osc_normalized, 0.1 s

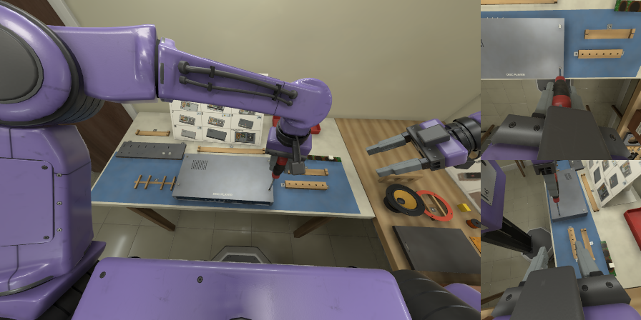R 361 -333 259, 3 71 -71, 100 -3 0, 55. L 370 -99 206, 1 0 -100, -21 -98 0, 30. Base. Head 2 55. Camera 121 2 590, 57 2 -82, 4 -100 0

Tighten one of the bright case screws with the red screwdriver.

[0.000, 0.000, 0.000, 0.000, 0.000, 0.000, -0.18, -0.004, 0.001, 0.000, -0.008, 0.004, -0.355, 0.56, 0.000, 0.000, 0.000, 0.000, 0.000]
